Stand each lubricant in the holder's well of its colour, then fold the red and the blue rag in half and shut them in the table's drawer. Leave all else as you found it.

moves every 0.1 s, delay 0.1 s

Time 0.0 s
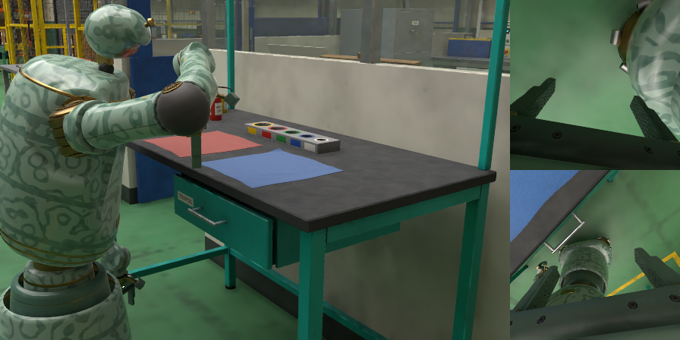C516 R465583556499600500508500400110e466542485 L387740663494598517447512416110e354624658

hold
R499498500 L500498500
R499494500e497494500 L501495500e499496499
R499489500e495488499 L501491500e499492498
R498485500500500499500e492482499 L501486500500500499500e498488498
R498482500e491479499 L501482500e497484499
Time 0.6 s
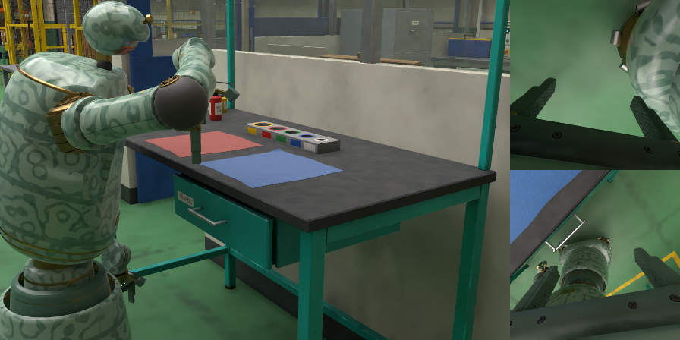C516 R465580556499600500507500400110e465539485 L388738663494598517447512416110e354623658

R499477500e490475499 L501478500e496481498
R500473500e489473500 L500474500e494479498
R500471500e489471500 L500472500e492478498
R499473500e490473500 L500474500e493479499
R499477500e491475500 L500477500e495480499
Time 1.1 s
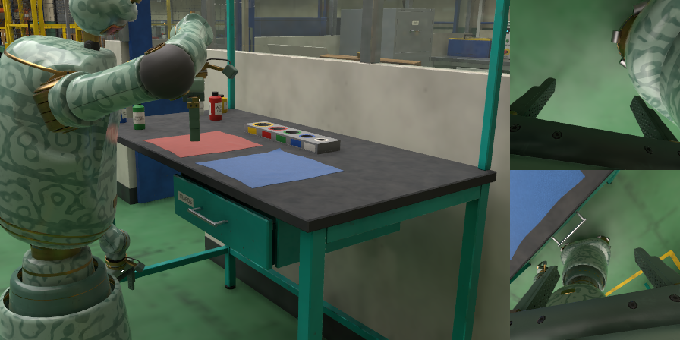C516 R465567556500600500507500400110e460526484 L388725663495598517447512416110e351612657

R500479500e491477500 L500478501e496481499
R500479500e492477500 L499479500e497481499
R499478500e492476500 L500479500e497481499
R499477500e492476500 L500478500e496481498
R500478500e492477500 L500478500e496481498
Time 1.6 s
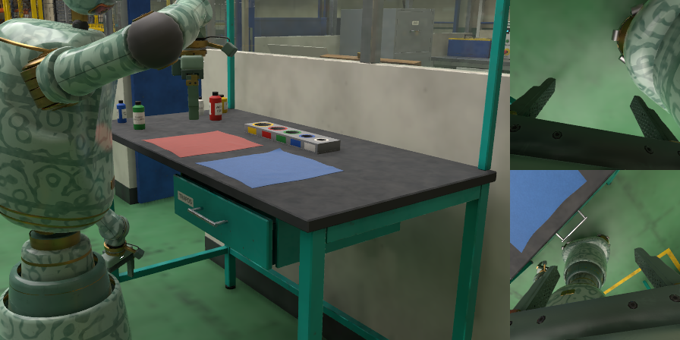C516 R464555556500600500507500400110e456513485 L388713663495598517447512416110e348602656

R500480500e493478500 L499480500e497481499
R500481500e493478500 L499480500e498482499
R500480500e493478500 L500480500e498482499
R500479500e493477501 L500479500e497481499
R500479500e494478501 L500479500e498481499
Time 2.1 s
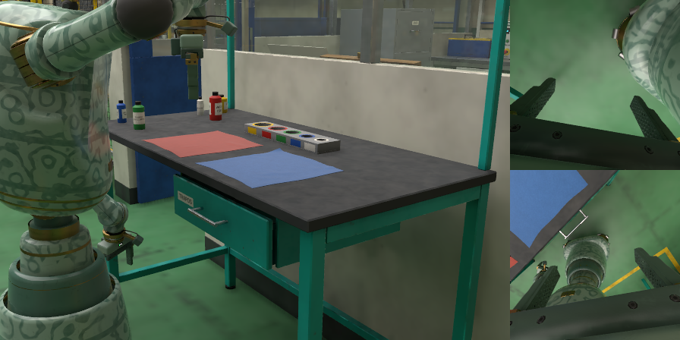C516 R465545556500600500507500400110e452501485 L388703663495598517447512416110e347592656

R500478500e494477501 L499478500e498480499
R500478500e494476501 L499478500e498480499
R500478500e494476501 L499478500e498480499
R500478500e494476501 L499478500e498480499
R500477500e494476501 L499477500e498480499
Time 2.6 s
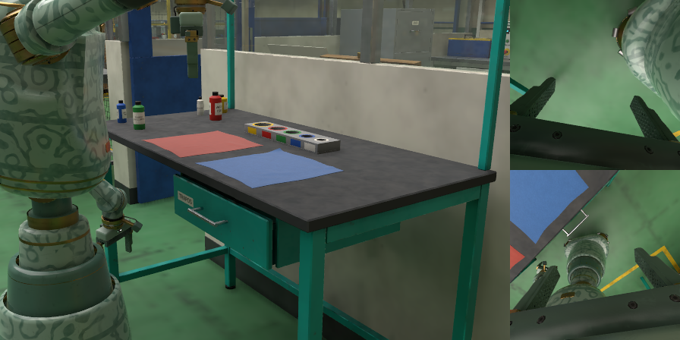C516 R465533556500600500507500400110e449489486 L388691663495598517447512416110e345582655

R500478500e495476501 L499478500e498480499
R500480500e495477501 L500479500e499481499
R500479500e495477501 L500479500e499481499
R500479500e496478501 L500479500e499481499
R500481500e496478501 L499481500e500481499
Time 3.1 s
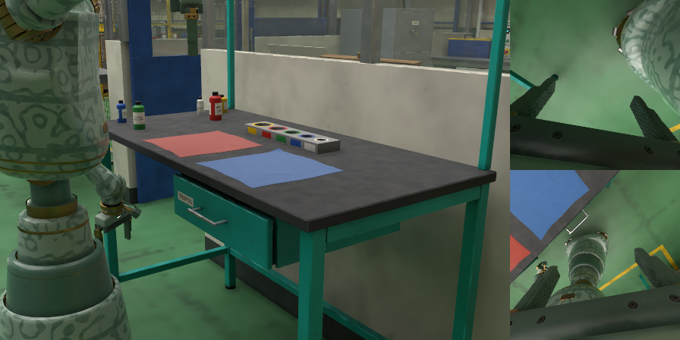C516 R465522556500600500507500400110e446476486 L388680663495598517447512416110e344571655

R500485500e497480501 L498484500500500501500e503482499
R500489500500500501500e498484501 L499488500e504486499
R501493500e499491501 L500493500e502492500
hold
R500499500
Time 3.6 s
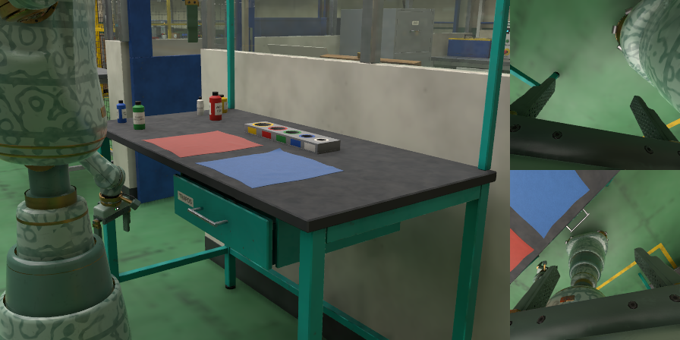C516 R465516556499600500507500400110e444467487 L387674663494598517447512416110e345563654

hold
hold
hold
R499500502501500500500
R497501505502501501500
R494502508504502503500e500502498
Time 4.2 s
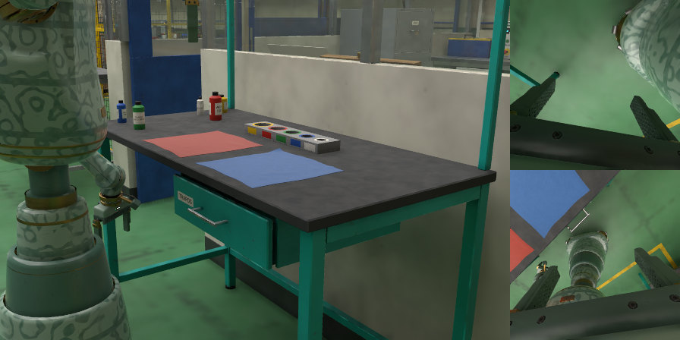C516 R465516556499600500507500400110e444468487 L387674663494598517447512416110e345563655

R491502512507502505500e500502499
R488502515509503506500e500504498
R486503519511505508500e501507498
R483502523513507511500e502511498
R480500527515508513500e502512498
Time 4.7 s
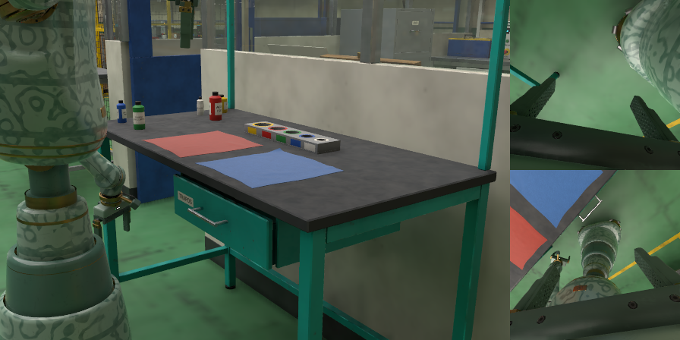C516 R460518563490599513501513401110e445470486 L387674663494598517447512416110e345563655

R477496530516510516500e502512498
R475491533518513518500e501514496
R474486536519515522500e501515496
R475481537519518526500e501516497
R478473537519520530500e500516494
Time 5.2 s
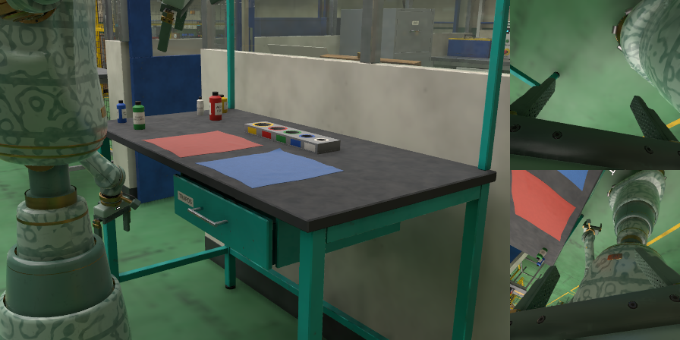C516 R449515579469584545474538411110e446476485 L387674663494598517447512416110e345563655

R483466536520522535500e499520493
R489460534519524539500e499519495
R499456530517526544500e498520494
R510453526516527548500e497521493
R522454521515528552500e497524494
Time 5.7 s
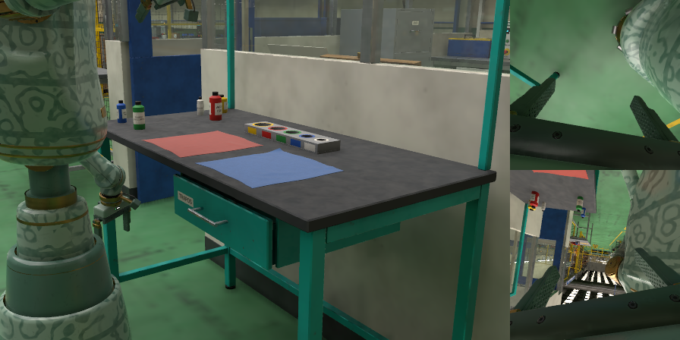C516 R442497598458537583420527447110e446485483 L387674663494598517447512416110e345563655

R535459514513528555500e496523494
R548467507512528558500e495521493
R558478500511528560500
R565491493510528560500
R568505486510528560500
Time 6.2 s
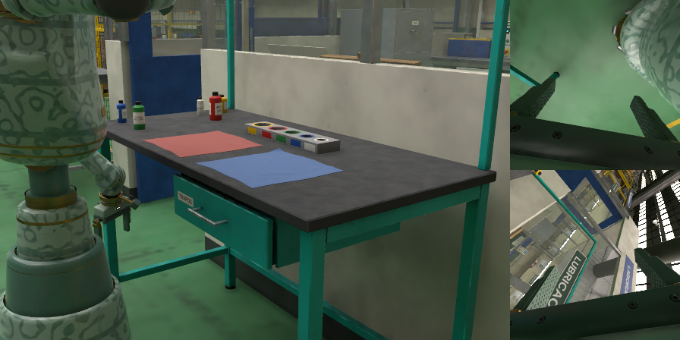C516 R462479604496489599417445490110e444495480 L387674663494598517447512416110e345563655

R568519480509528559500
R563531474508528557500
R555542469506529555500e496515499
R544552466505529553500e496516499
R532559463504528552500e496514499
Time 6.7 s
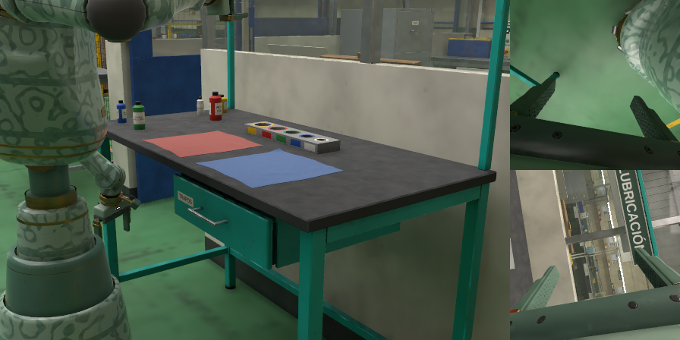C516 R495490592554501584505400498110e441502478 L387674663494598517447512416110e345563655

R519562461502527549500e495513498
R506563461500526546500e496511499
R495561461498526543500e496509499
R486557461496524541500e496509499
R478552463494522537500e496509499
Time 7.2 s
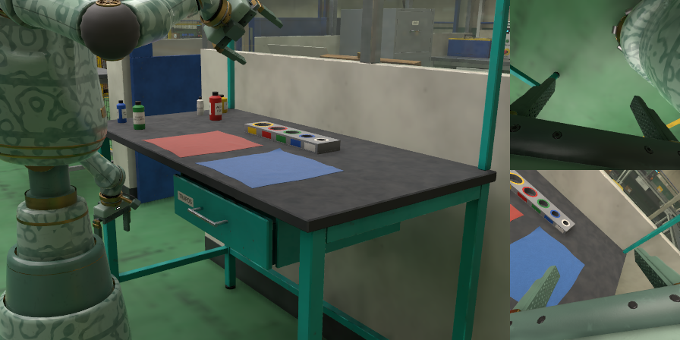C516 R502522573566552554573437473110e439509477 L387674663494598517447512416110e345563655

R472546464493520534500e496509499
R469538466492518531500e496508499
R469531468491516527500e497507500
R469525470490513524500e498506501
R471520472490511521500e498506501
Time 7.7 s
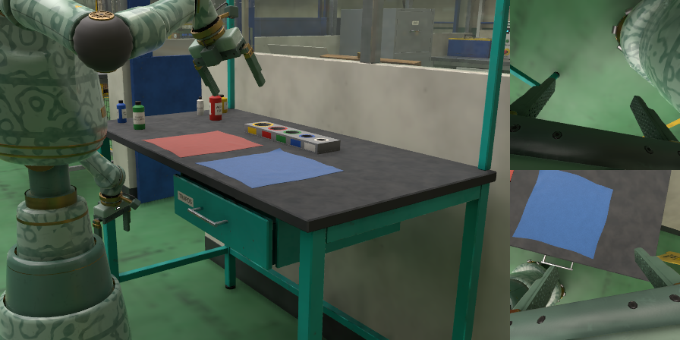C516 R488544555538588528584480449110e436513476 L387674663494598517447512416110e345563655

R474515474490509518500e498505500
R477511477491507515500e498505500
R480508480492506512500e498504500
R483506482493505510500e498503501
R486504485493503509500e498503500
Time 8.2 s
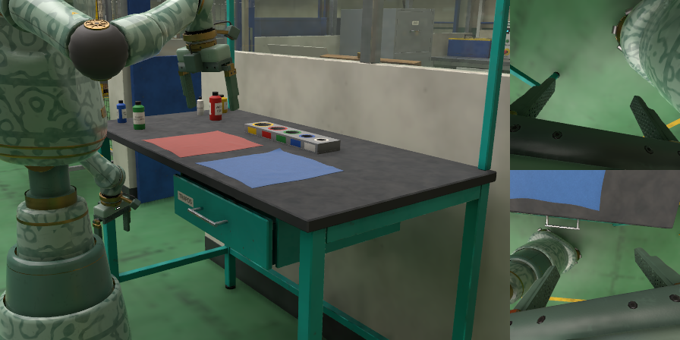C516 R474551542512599510579496438110e434517476 L387674663494598517447512416110e345564655

R489503488495502507500e499503501
R492502491496502505500e499502500
R494502493497501503500e499501500
R496501495498501502500
hold
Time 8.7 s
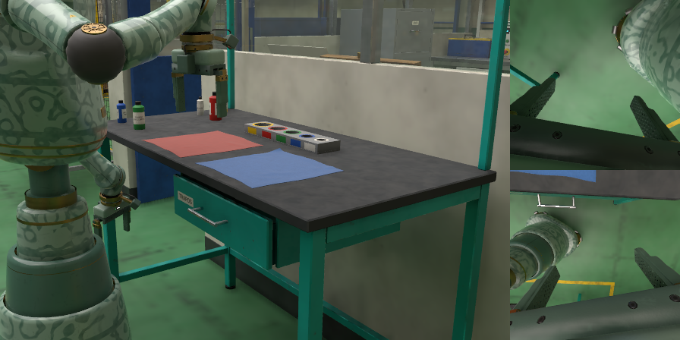C516 R469553536501600501576500435110e433518476 L387674663494598517447512416110e345563655

R499499499499500500500
hold
hold
R500500500
L498498501500499500500
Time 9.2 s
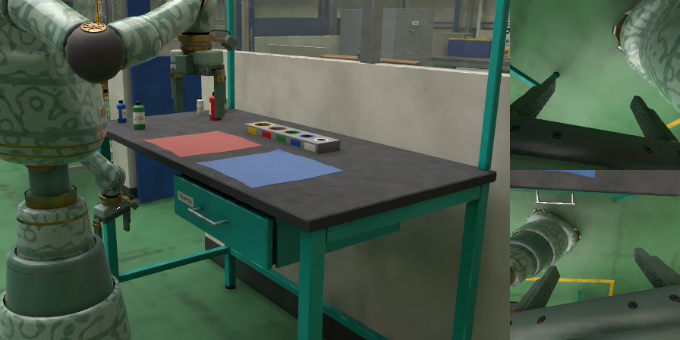C516 R468553536500600500576500435110e433517475 L387674663494598517447512416110e345563655

L495493505499497499500
L490486512498493498495
L483478520497489496500
L478471526497485495495
L475467529497484495500
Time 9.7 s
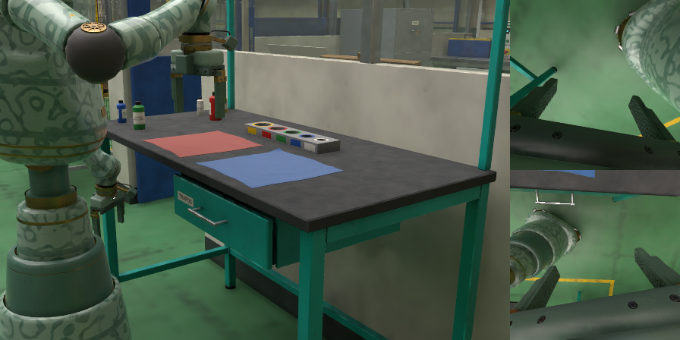C516 R468553536500600500576500435110e433517475 L382666669496599514458511410100e338560657

L474466530496483495496
L474465530496483494500
L475464530496482494496
L476463530497482495500
L477461530497483495496
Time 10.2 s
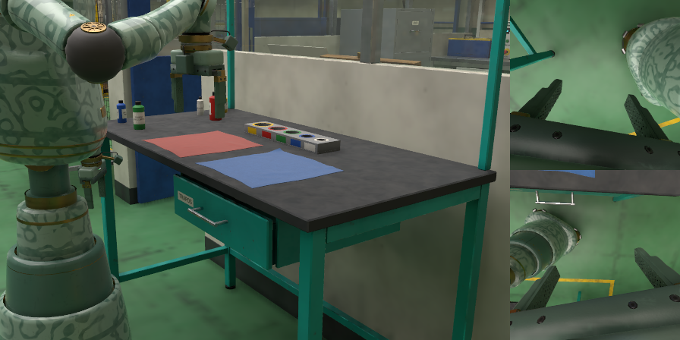C516 R468553536500600500576500435110e433517475 L370648685503600507489507401092e320545665

L478460529497483496500
L478459528497484496497e478464508
L480458527498484497500e481470496
L480456526499484497500e484478482
L481455525499484498500e487484476
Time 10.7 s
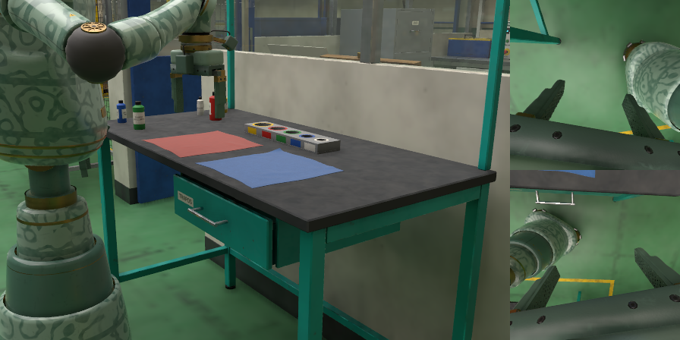C516 R468553536500600500576500435110e433517475 L359626700508600504518502402085e308527670

L482455524499484498496e491490473
L483454523499485499500e495496474
L484453522500486499500e497498478
L485452521500486500500e498499484
L486451521500485500497e498497491
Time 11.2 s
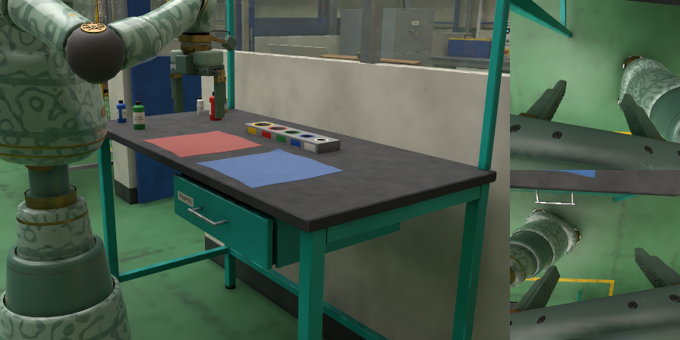C516 R468553536500600500576500435110e433517475 L351602712510599505544500410081e303521658

L487451521500485500500e499497498
L493452521500485500500e499496506
L504453522500485500500e500497516
L518459522500486499500e504502527
L533469520501488499500e510513533
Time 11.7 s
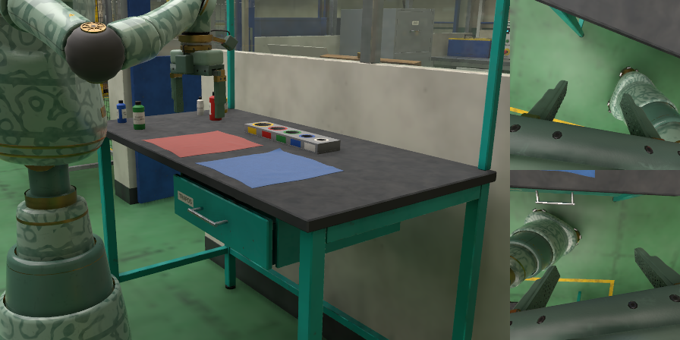C516 R468553536500600500576500435110e433517475 L349577723508599507566500425078e302519659

L544480516502490499497e517521537
L550489513502492499497e524528538
L552494511501493499500e530531539
L554496510501494498500e531525539
L553496509502495498500e528511541
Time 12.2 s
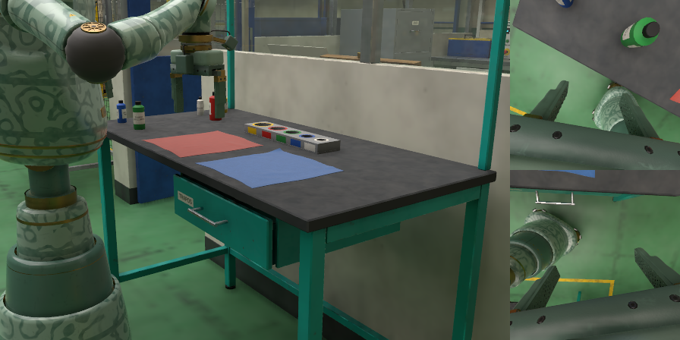C516 R468553536500600500576500435110e433517475 L374569730509599511577500436075e312530677

L550496508502495499500e525500541
L542497507501496499500e522496536
L530497505501497499500e517497525
L517499503e510499513
L507499501500499499500
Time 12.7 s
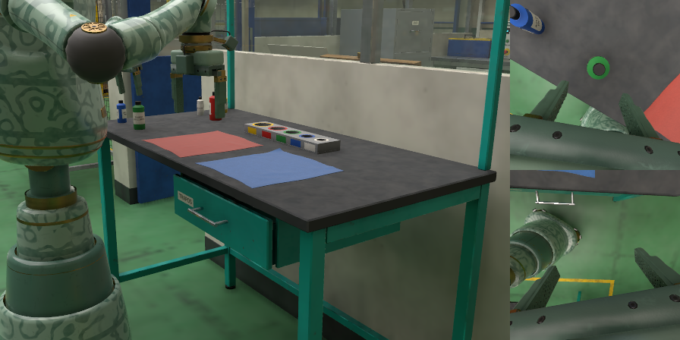C516 R468553536500600500576500435110e433517475 L395567733509599514581501442075e325531696

hold
hold
hold
L501505503
L503512506
L505523511
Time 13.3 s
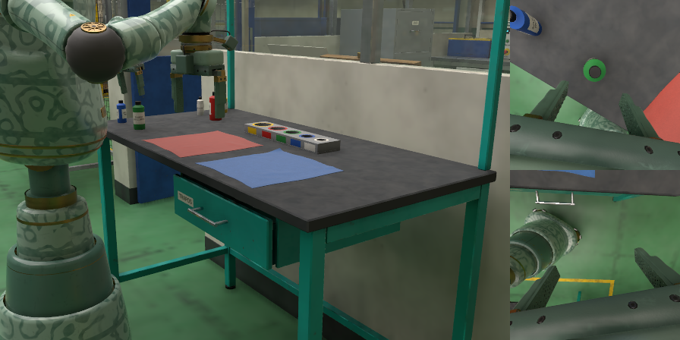C516 R468553536500600500576500435110e433517475 L397568733510599514582500442075e327532697

L507531514
L506535513e516525490
L505533510
L503526506
L501518503501500499460
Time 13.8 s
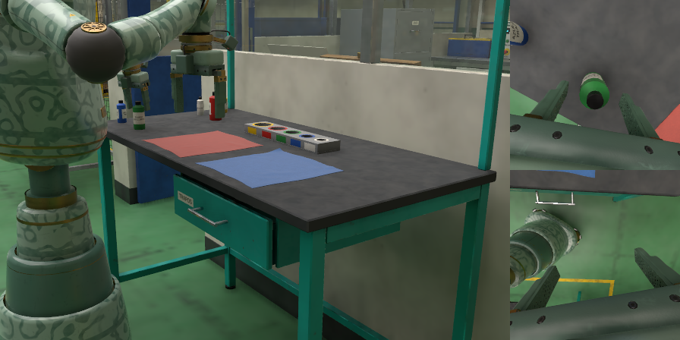C516 R468553536500600500576500435110e433517475 L400583739510599513582500442075e334542694

L500509501
hold
L500499500
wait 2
L500498500
L500493500
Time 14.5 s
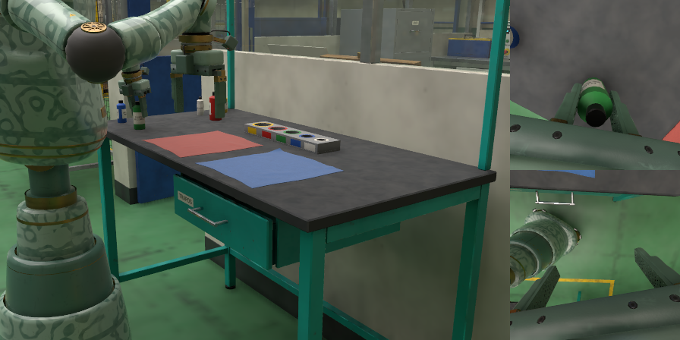C516 R468553536500600500576500435110e433517475 L400588740511598514582500442039e335544692

L500486500
L499474499
L499462499e493480516
L499454500e493474521
L499452500e493468523
